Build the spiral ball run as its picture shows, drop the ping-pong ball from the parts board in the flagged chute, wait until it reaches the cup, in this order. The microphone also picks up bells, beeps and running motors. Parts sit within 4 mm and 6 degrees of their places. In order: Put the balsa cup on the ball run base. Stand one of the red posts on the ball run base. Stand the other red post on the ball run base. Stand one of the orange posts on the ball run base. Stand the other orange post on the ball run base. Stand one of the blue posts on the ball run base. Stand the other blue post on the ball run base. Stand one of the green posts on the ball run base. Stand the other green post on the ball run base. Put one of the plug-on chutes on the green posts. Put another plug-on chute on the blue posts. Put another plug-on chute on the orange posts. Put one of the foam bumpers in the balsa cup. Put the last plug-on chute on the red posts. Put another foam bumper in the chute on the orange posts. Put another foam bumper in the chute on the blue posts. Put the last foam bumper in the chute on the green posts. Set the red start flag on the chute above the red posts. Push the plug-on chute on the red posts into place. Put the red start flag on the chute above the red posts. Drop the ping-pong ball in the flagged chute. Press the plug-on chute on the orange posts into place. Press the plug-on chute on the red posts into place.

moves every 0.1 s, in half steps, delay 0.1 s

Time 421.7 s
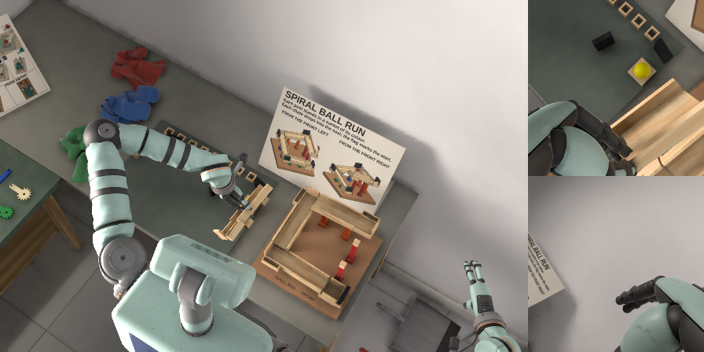C561 R624840369501582558502442582081t513490603i518589604m503590605e586853276 L490884440566568468558427465002t513470604i518457606m504455606e411804447

L472538503517496531500e557486504
L473538501517496531500e554498506
L475538502516496533500
L474538504516496533500
L474540504514496533500
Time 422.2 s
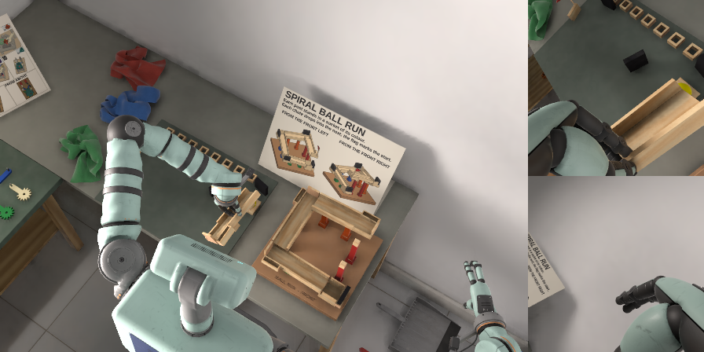C561 R624840369501582558502442582081t513490603i518589604m503590605e586853276 L483896441543589482578454458002t513470604i518457606m504455606e426803448

L475540502514496533500
L475542502516496533500
L474544504516496533500
L474548504514498533500
L475554502515498531500
